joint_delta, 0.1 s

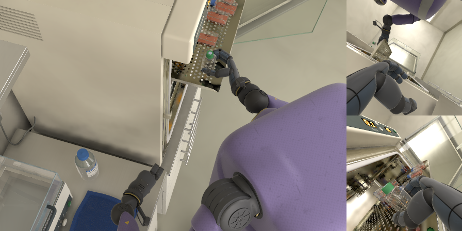R joints 24 4 -52 115 -39 -68 133, 481 25 1331, 70 69 -15, 70 -71 0, 41, tips 17 11 106, 26 68 106, 7 68 106. L joints -31 49 2 105 -55 40 67, 308 323 1077, 47 -32 -82, -31 81 -50, 50, tips 17 -8 105, 26 -73 106, 7 -73 106. Torso joints 628. Camera -178 545 2505, 41 -25 -88, -47 -88 3

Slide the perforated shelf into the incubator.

R500500500500499500500501t500500500i500501500m500501500 L500500500500500500500501t500501500i500500500m500500500
